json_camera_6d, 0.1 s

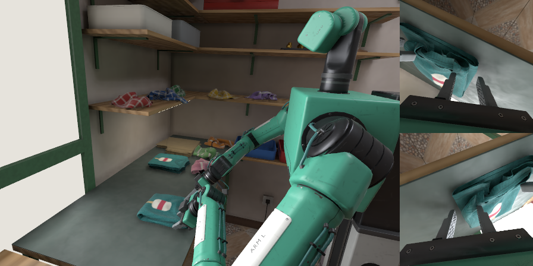R -49 289 981, -70 71 10, -21 -7 -97, 42. L -81 329 833, -57 57 59, -24 58 -78, 42. Base. Camera 1387, 5 -96 -28
{"right": {"position": [-0.049, 0.289, 0.981], "rotation": [0.681, 0.704, -0.203, -0.215, -0.073, -0.974], "gripper": 0.042}, "left": {"position": [-0.081, 0.329, 0.833], "rotation": [0.788, 0.586, 0.189, -0.240, 0.575, -0.782], "gripper": 0.042}, "base": [0.000, 0.000, 0.000]}

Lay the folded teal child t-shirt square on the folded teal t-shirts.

{"right": {"position": [-0.050, 0.293, 0.982], "rotation": [0.681, 0.704, -0.202, -0.214, -0.073, -0.974], "gripper": 0.042}, "left": {"position": [-0.081, 0.334, 0.834], "rotation": [0.788, 0.586, 0.189, -0.240, 0.575, -0.782], "gripper": 0.042}, "base": [0.000, 0.000, 0.000]}
